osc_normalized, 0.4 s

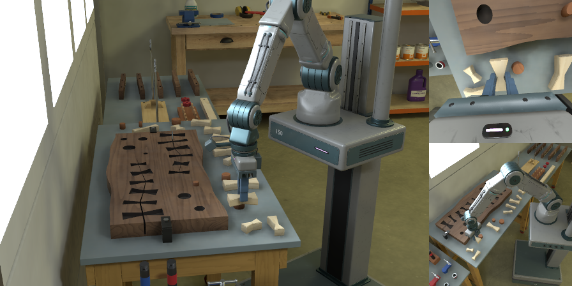R 541 207 64, 0 0 -100, -45 -89 0, 20. Base. Camera 1358 1238 723, -54 -76 -36, -82 58 0

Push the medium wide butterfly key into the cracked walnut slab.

[0.324, -0.364, 0.152, -0.001, 0.002, -0.112, 1.00, 0.000, 0.000, 0.000]
